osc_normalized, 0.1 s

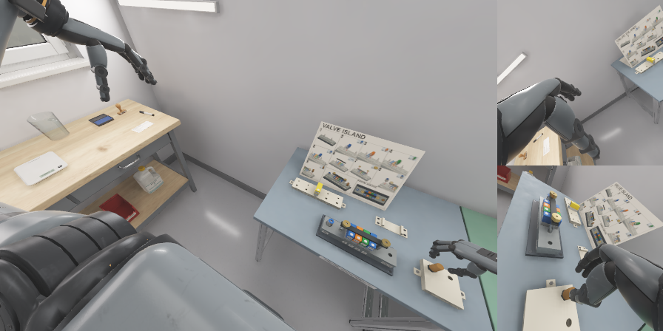R 571 -453 93, 0 0 -100, 61 79 0, 35, tips 16 21 124, 26 73 125, 6 73 124, -13 40 66. L 329 508 553, 0 0 -100, -100 0 0, 96, tips 17 13 122, 29 -106 123, 6 -107 125, -18 -107 121. Base. Camera 118 40 720, 58 35 -73, 51 -86 0

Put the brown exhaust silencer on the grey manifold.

[-0.001, -0.019, -0.001, 0.007, 0.000, -0.025, 0.28, 0.000, 0.000, 0.000, 0.000, 0.000, 0.000, 0.000, 0.000, 0.000, 0.000, 0.000, 0.000, 0.000, 0.000, 0.000, 0.000, 0.000, 0.000, -1.00, 0.000, 0.000, 0.000, 0.000, 0.000, 0.000, 0.000, 0.000, 0.000, 0.000, 0.000, 0.000, 0.000, 0.000, 0.000]
